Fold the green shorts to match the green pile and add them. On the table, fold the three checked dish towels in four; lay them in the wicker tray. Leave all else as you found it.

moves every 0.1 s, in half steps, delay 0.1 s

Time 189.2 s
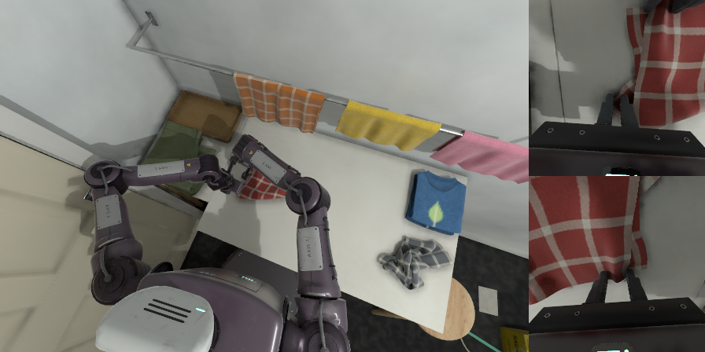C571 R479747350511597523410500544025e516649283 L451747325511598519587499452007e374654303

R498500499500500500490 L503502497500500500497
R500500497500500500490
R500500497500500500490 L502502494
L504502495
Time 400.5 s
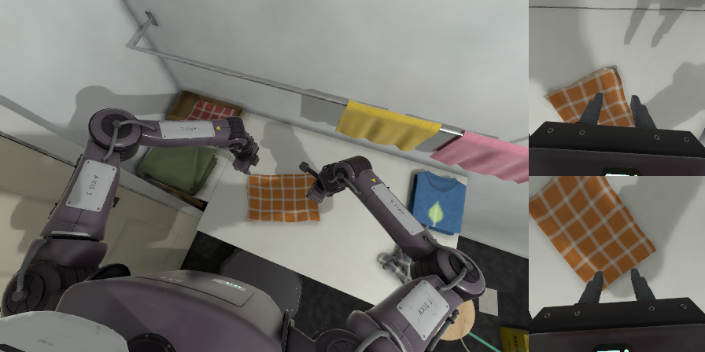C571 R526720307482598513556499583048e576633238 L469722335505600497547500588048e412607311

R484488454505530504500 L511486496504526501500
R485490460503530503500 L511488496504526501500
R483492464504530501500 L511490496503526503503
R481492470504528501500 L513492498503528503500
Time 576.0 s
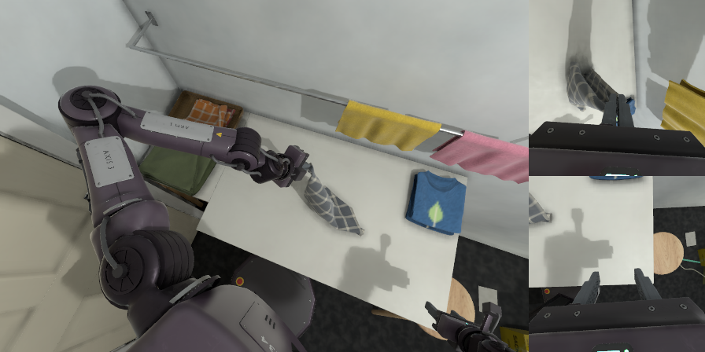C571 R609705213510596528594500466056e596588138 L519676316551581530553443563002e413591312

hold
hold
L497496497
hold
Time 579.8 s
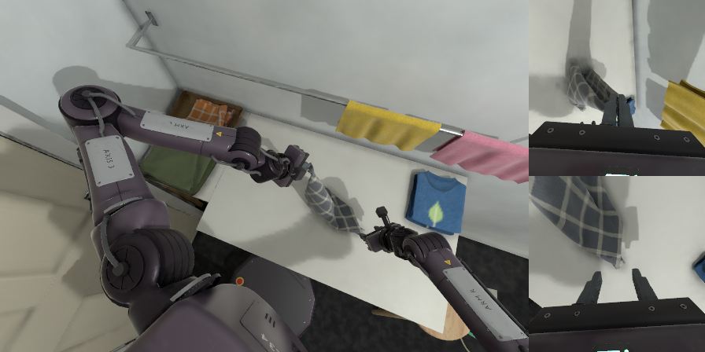C571 R574726269490597523592500540049e591610196 L519675316551581530553443563002e413591312

hold
L500498497
R498504499498496499500
R497514503497490497500
R495526506495482496500
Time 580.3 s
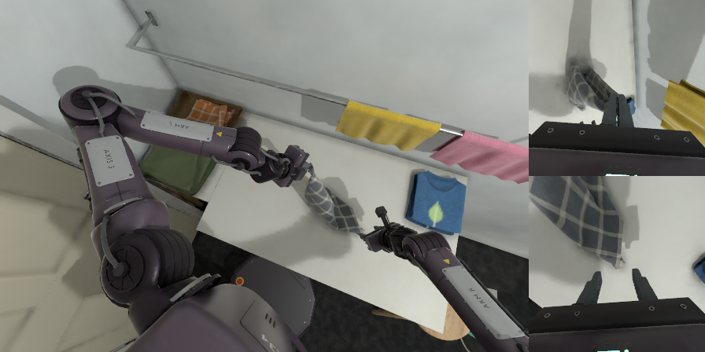C571 R574727270490597522591500542049e591610197 L519675316551581530553443563002e413591312

R492538509493476496500
R492544509491476495500
R493544508492476493500
R496546505494478495500
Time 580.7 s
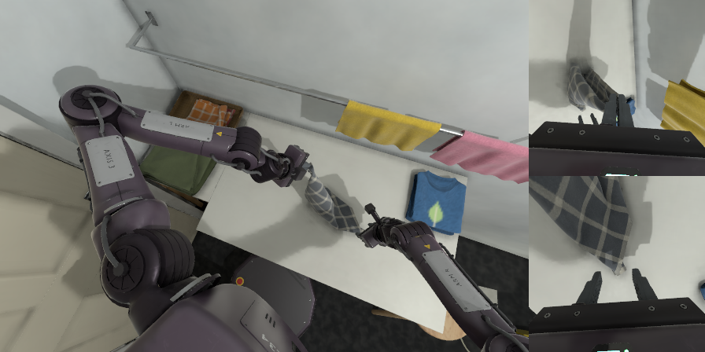C571 R573735272490598514582500557049e584614205 L519675316551581530553443563002e413591312

R496548505495480496500e445548532
R496544502495486496500e446550522
R496534499497490497500e456540517
R498518499e470524511
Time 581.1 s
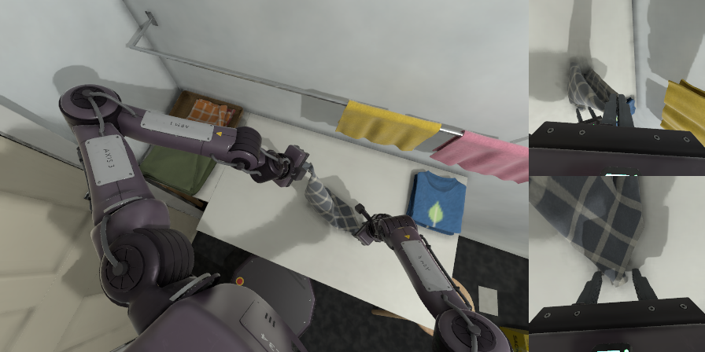C571 R572746274491599509574501567049e573624212 L519675316551581530553443563002e413591312

Re485510508
hold
R500498497
R500498497
hold
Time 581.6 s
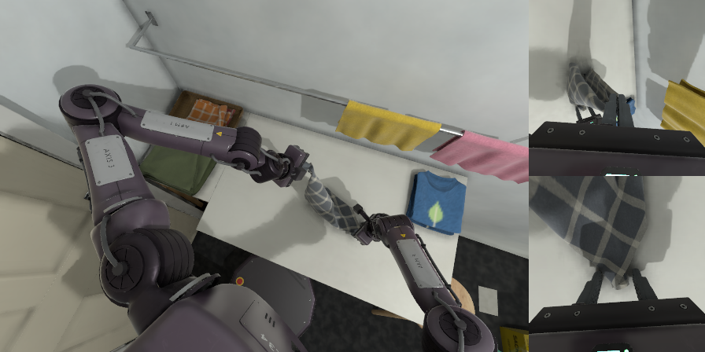C571 R572747274491599509573500568049e570626213 L519675316551581530553443563002e413591313

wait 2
R500500497500498500492
hold
R498498496
hold
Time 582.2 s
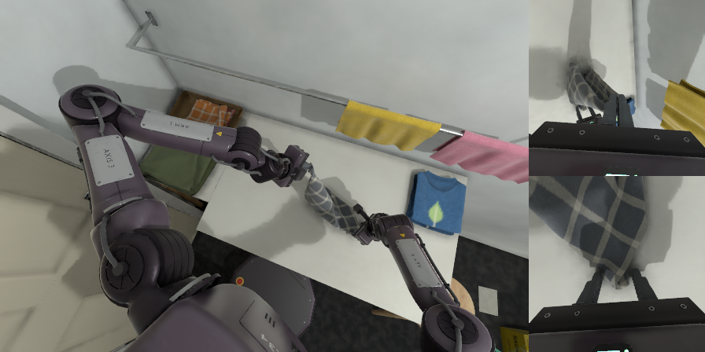C571 R572748274491599508572500569049e570626213 L519675316551581530553443563002e413591312

hold
hold
R500498497500500500490
R500498497500500500490
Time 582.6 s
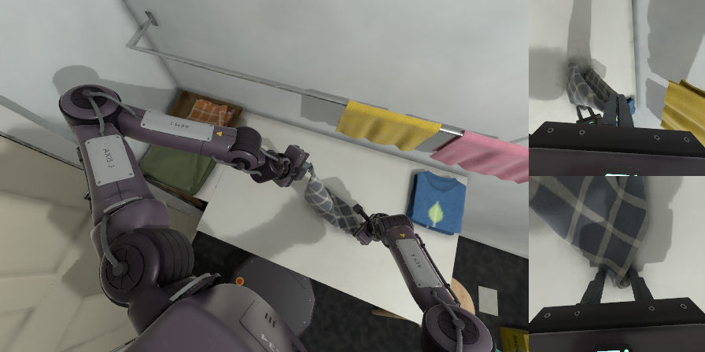C571 R572748274491599508572501569041e570626213 L519675316551581530553443563002e413591312

R498498496
hold
hold
R500498494500500500490
R498498496500500500490
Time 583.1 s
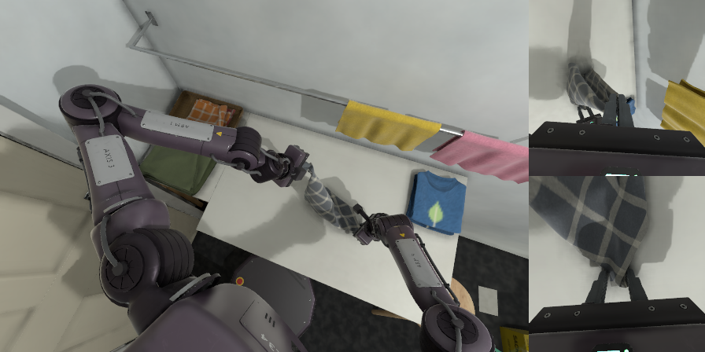C571 R572748274491599508572501569031e570626213 L519675316551581530553443563002e413591312

R500498497501500498503
R500498497501500498493
hold
hold
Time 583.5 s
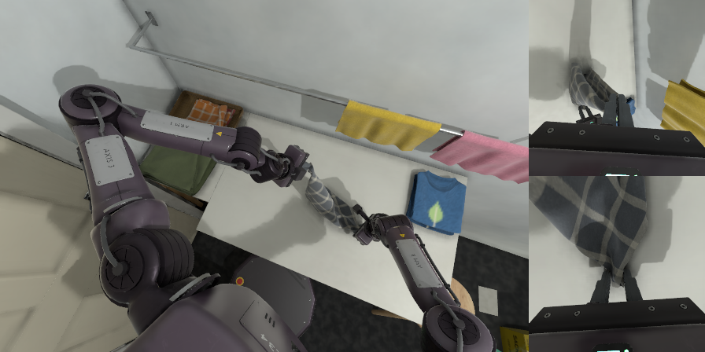C571 R572748274492599509572500569021e570626213 L519675316551581530553443563002e413591312

hold
hold
hold
R500498497500500500493
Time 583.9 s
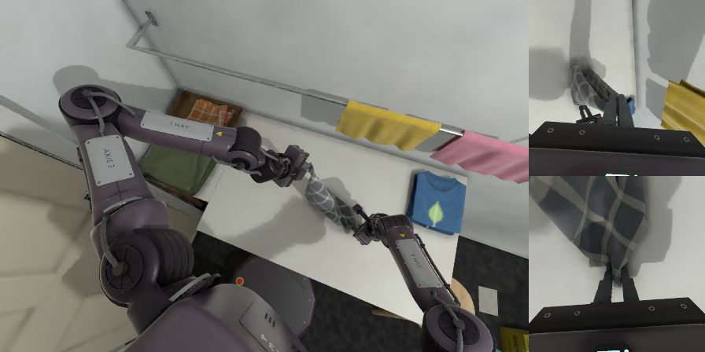C571 R572748274492599509572500569015e570626213 L519675316551581530553443563002e413591312

hold
R498500496500500500503
hold
R498498496500500500495
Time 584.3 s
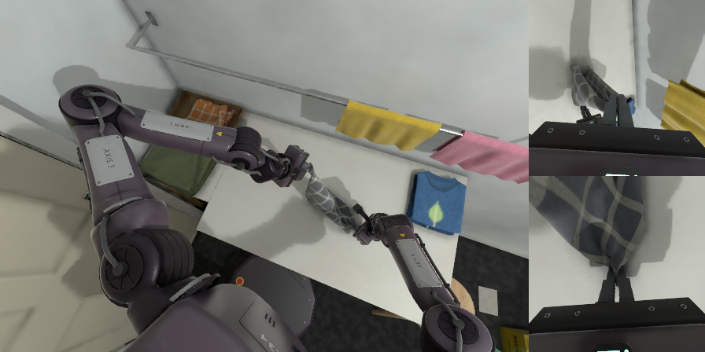C571 R572748274492599508572500569006e570626213 L519675316551581530553443563002e413591313

hold
hold
hold
hold
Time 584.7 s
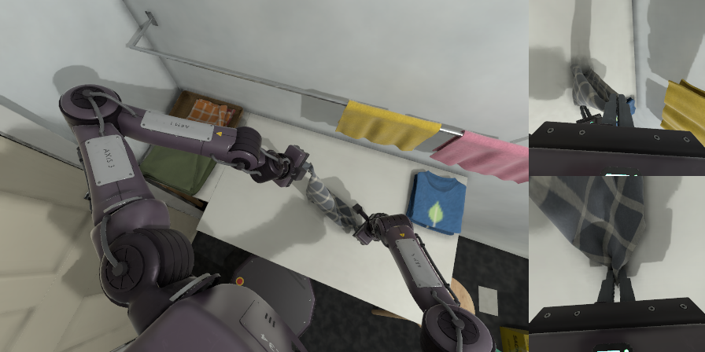C571 R572748274492599508572500569004e570626213 L519675316551581530553443563002e413591313

hold
hold
hold
hold
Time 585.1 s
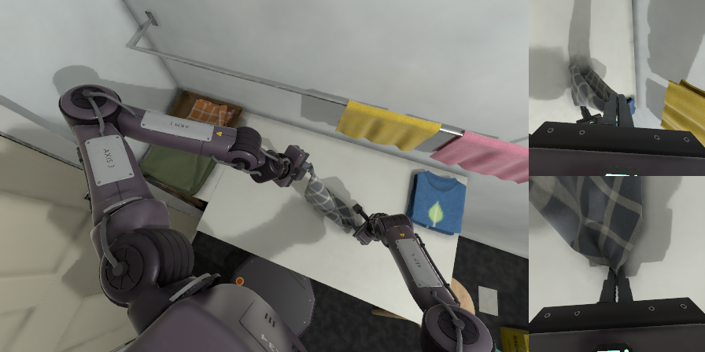C571 R572748274492599508572500569003e570626213 L519675316551581530553443563002e413591312

hold
hold
hold
hold
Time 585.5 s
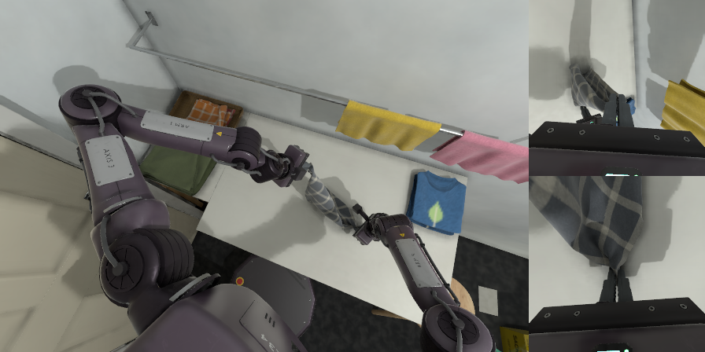C571 R572748274492599508572500569003e570626213 L519675316551581530553443563002e413591312

hold
hold
hold
hold
